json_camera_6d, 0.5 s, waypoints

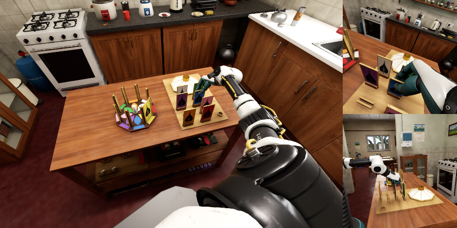R 164 -135 895, -39 63 67, -29 -78 56, 3, tips 15 36 125, 24 53 126, 7 53 126, -10 41 66, -21 39 60. Base. Head -35 50. Camera 1542, 0 -64 -77
{"arm": {"position": [0.164, -0.135, 0.895], "rotation": [-0.875, -0.023, -0.484, -0.288, -0.778, 0.558], "gripper": 0.003, "thumb": [0.015, 0.036, 0.125], "index": [0.024, 0.053, 0.126], "middle": [0.007, 0.053, 0.126], "ring": [-0.010, 0.041, 0.066], "little": [-0.021, 0.039, 0.060]}, "base": [0.000, 0.000, 0.000], "head": [-0.615, 0.874]}

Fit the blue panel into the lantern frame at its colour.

{"arm": {"position": [0.164, -0.145, 0.883], "rotation": [-0.874, -0.033, -0.485, -0.279, -0.782, 0.557], "gripper": 0.000, "thumb": [0.017, 0.053, 0.118], "index": [0.022, 0.046, 0.122], "middle": [0.006, 0.044, 0.121], "ring": [-0.010, 0.041, 0.061], "little": [-0.020, 0.039, 0.055]}, "base": [0.000, 0.000, 0.000], "head": [-0.615, 0.874]}
